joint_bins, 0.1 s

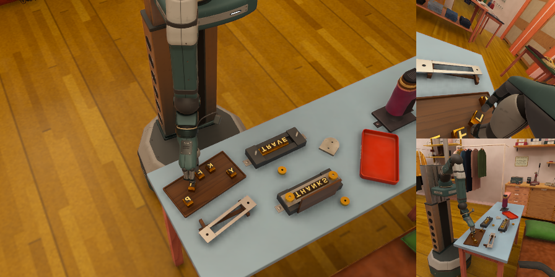R joints 25 58 118 -34 11, 509 -185 785, 6 10 -99, 83 -56 0, 16, tips 15 26 125, 15 68 125, 7 44 74. Torso joints 712. Camera 1160 -403 1894, -55 22 -80, 39 92 -1

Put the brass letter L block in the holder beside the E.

128 131 124 129 129 41 128 128 128 128 128 128 128 128 128 128
